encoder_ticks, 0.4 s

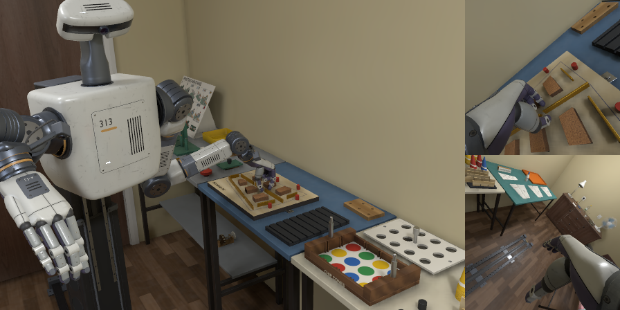R joints 35 80 -6 126 -103 89 -143, 445 -368 369, 0 0 -100, 100 0 0, 96, tips 15 -12 123, 21 106 124, 4 106 125, -13 107 122, -28 104 102. L joints -30 2 72 118 25 -71 9, 107 620 37, 0 0 -100, -36 -93 0, 10, tips 15 -29 124, 15 -65 125, 7 -43 74, -10 -40 66, -22 -39 59. Torso joints 728. Base. Camera 1075 -665 751, -62 71 -34, 76 65 -5
2445,2962,1976,3486,878,3060,419,96,15,-12,123,21,106,124,4,106,125,-13,107,122,-28,104,102,1709,2071,2872,3395,2330,1237,2156,10,15,-29,124,15,-65,125,7,-43,74,-10,-40,66,-22,-39,59,728,0,0,2048

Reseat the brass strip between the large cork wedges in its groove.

2445,2961,1976,3486,878,3060,419,96,15,-12,123,21,106,124,4,106,125,-13,107,122,-28,104,102,1710,2068,2870,3391,2328,1243,2154,6,15,-34,124,15,-60,125,6,-44,73,-10,-40,66,-21,-39,59,728,0,0,2048
